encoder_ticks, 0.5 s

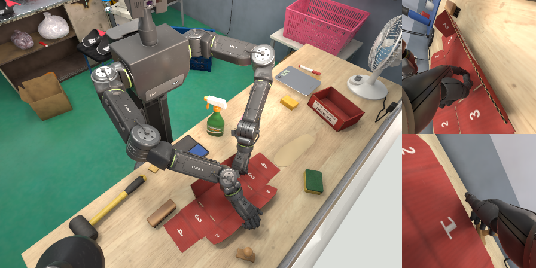R joints 87 11 -114 58 50 -43 57, 716 -79 34, 20 -23 -95, 96 26 14, 0, tips 54 80 67, 18 58 82, 4 61 88, -11 56 84, -25 50 72. L joints 96 28 -121 92 80 -30 -14, 566 62 22, 30 22 -93, -22 96 16, 0, tips 27 -66 79, 25 -92 102, 4 -34 54, -8 -32 50, -18 -32 46. Torso joints 768. Base. Camera 838 -388 919, -47 39 -79, 63 77 0
3036,2179,748,2702,2613,1555,2691,0,54,80,67,18,58,82,4,61,88,-11,56,84,-25,50,72,3141,2362,669,3091,2963,1708,1894,0,27,-66,79,25,-92,102,4,-34,54,-8,-32,50,-18,-32,46,768,0,0,2048

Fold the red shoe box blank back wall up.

2994,2215,774,2666,2595,1747,2709,0,54,80,67,19,66,88,4,69,93,-11,65,88,-26,56,76,3135,2341,657,3071,2963,1688,1890,0,27,-66,80,31,-83,104,4,-33,54,-8,-32,50,-18,-32,46,767,0,0,2048
